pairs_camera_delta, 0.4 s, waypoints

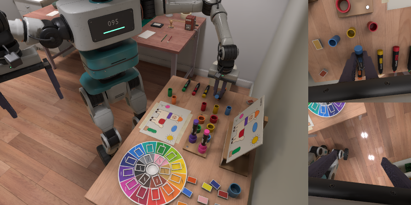R -368 3 615, 2 72 70, -81 42 -41, 128. L 331 -44 1010, 8 63 77, -89 -30 34, 19. Base. Camera 759, -2 -72 -70

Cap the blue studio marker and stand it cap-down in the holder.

R: position x=+0 y=+0 z=+0 rotation rx=-0.1 ry=+0.0 rz=+0.0 | L: position x=+19 y=-15 z=-57 rotation rx=-26.7 ry=-11.6 rz=+6.5 grip=-19 | base forward=-1 left=+0 turn_left=+0.0
